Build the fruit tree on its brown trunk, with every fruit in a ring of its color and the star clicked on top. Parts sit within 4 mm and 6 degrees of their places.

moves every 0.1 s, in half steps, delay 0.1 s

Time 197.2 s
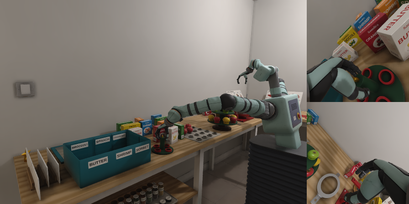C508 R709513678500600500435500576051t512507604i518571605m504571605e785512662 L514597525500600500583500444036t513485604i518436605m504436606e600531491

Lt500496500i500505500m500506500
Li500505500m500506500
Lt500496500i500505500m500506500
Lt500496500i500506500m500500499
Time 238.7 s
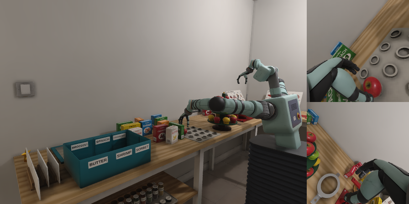C508 R709513679500600500435500576051t512507604i518571605m504571605e785513662 L561594598500600500556500417062t513498605i518423605m504423605e592538508

hold
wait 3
L503496500
L504496502
hold
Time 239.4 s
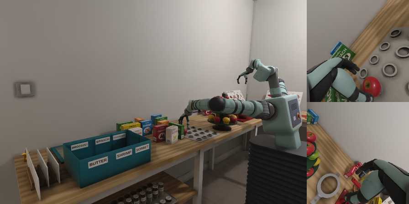C508 R709513679500600500435500576051t512507604i518571605m504571605e785513662 L561594598500600500556500417062t513498605i518423605m504423605e592538508

hold
hold
L502514499e498502507
L502532499
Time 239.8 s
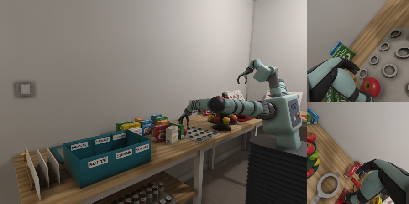C508 R709513679500600500435500576051t512507604i518571605m504571605e785513662 L561595599500600500556500417062t513498605i518423605m504423605e592538508

L500542497
L500546497t500498500i500503500m500503500
L502536499t500495500i500505500m500505500
L504522499i500506500
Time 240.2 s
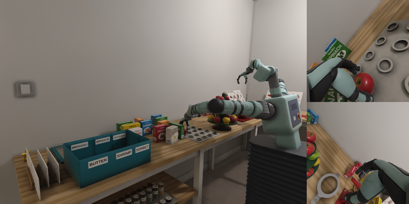C508 R709513679500600500435500576051t512507604i518571605m504571605e785513662 L561605599500600500556500417060t513497605i518425605m504424605e591540509

L503508497t500496500i500505500m500505500
Lt500496500i500505500m500505500
Lt500496500i500505500m500505500
Lt499496500i500505500m500505500
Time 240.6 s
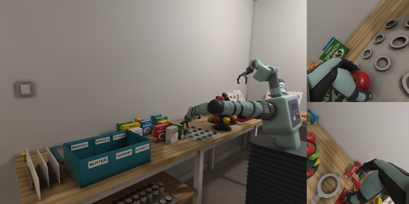C508 R709513679500600500435500576051t512507604i518571605m504571605e785513662 L561607599500600500556500417049t513493605i518431605m504430605e591542510

Lt499501500i500505500m500501500
Lt500496500i500502500
Lt500491499i500504499m500502499
Lt501486499i499505499m500504499
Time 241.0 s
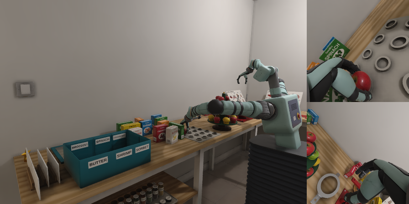C508 R709513679500600500435500576051t512507604i518571605m504571605e785513662 L561607599500600500556500417048t513493605i518434605m504432606e591542510

L502494499i499506499
L503478500t501487499i499508499m500506499
L503456500500502500500t501488499
L504426499500504500500
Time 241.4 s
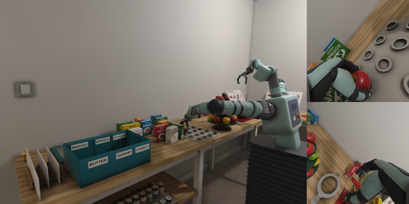C508 R709513679500600500435500576051t512507604i518571605m504571605e785513662 L561604599500600500556500417045t513491604i517434605m504432605e591541509

L508398501500508500500
L513382503500518500500
L518374506500526500500
L529372510500532500500
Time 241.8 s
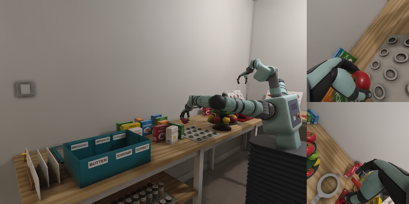C508 R709513678500600500435500576051t512507604i518571605m504571605e785513662 L563582599500600500547500412045t513491605i517434605m503432605e593535507

L537374513500536500500
L547378516500536500500e502466527
L558384519499536498500
L570392525500536500500
